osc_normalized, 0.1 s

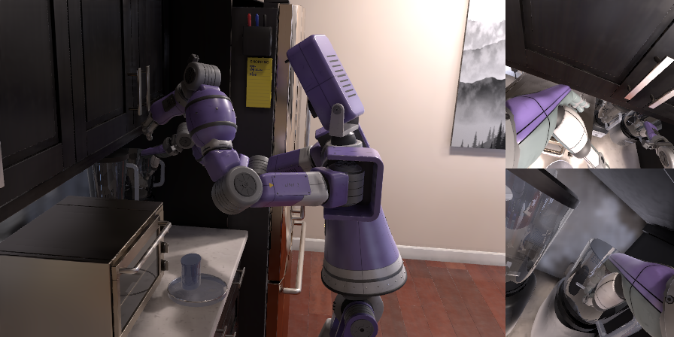R 668 -227 251, 25 -6 -97, 93 -26 26, 0, tips 15 45 124, 20 60 124, 1 53 125, -13 54 121. L 485 131 517, 9 -78 -62, -91 -32 27, 96, tips 15 12 123, 21 -106 124, 4 -106 125, -13 -107 122. Camera 89 1571 796, 11 -96 -26, -99 -12 3

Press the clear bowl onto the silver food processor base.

[-0.003, 0.000, -0.011, 0.000, 0.000, 0.000, 1.00, -0.008, -0.001, 0.000, 0.000, 0.000, 0.000, 0.000, 0.000, 0.000, 0.000, 0.000, 0.000, 0.000, 0.000, 0.000, 0.000, 0.000, 0.000, -1.00, 0.000, 0.000, 0.000, 0.000, 0.000, 0.000, 0.000, 0.000, 0.000, 0.000, 0.000, 0.000]
